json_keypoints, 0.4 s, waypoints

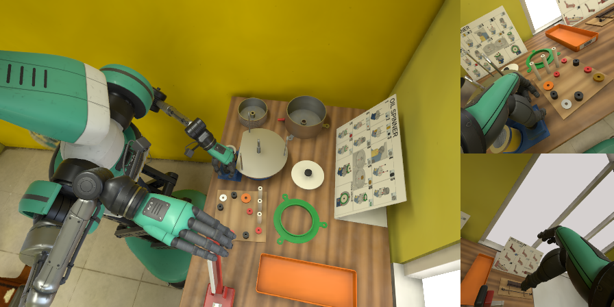R 452 -219 571, 49 -9 -87, 85 -15 50, 96, tips 15 -12 123, 21 106 124, 4 106 125, -13 107 122, -28 104 102. L 364 120 103, 5 -29 -96, -99 10 -8, 15, tips 15 -26 124, 15 -68 125, 6 -43 73, -10 -40 66, -21 -39 59. Base. Camera 574 -343 1129, -18 47 -86, 97 22 -8
{"right": {"points": [393.0, -207.8, 675.0, 402.5, -210.0, 542.1, 501.5, -227.3, 600.1], "thumb": [15.0, -12.0, 123.1], "index": [21.1, 105.7, 124.2], "middle": [4.0, 106.3, 125.3], "ring": [-12.5, 106.7, 121.6], "little": [-28.2, 104.4, 102.2]}, "left": {"points": [359.0, 154.6, 218.0, 347.1, 121.7, 101.9, 381.7, 118.2, 104.6], "thumb": [15.0, -26.1, 123.7], "index": [15.2, -68.5, 124.7], "middle": [6.3, -43.4, 73.5], "ring": [-10.0, -40.0, 65.6], "little": [-21.5, -39.0, 59.1]}, "base": [0.0, 0.0, 0.000]}

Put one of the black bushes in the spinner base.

{"right": {"points": [393.1, -207.9, 674.9, 402.7, -210.1, 542.0, 501.6, -227.3, 600.0]}, "left": {"points": [378.8, 123.9, 183.5, 378.5, 73.4, 72.9, 415.4, 86.6, 73.7], "thumb": [14.9, -23.0, 124.3], "index": [14.6, -71.2, 125.0], "middle": [6.4, -43.5, 74.4], "ring": [-10.0, -40.1, 66.4], "little": [-21.3, -39.1, 59.7]}, "base": [0.0, 0.1, 0.000]}
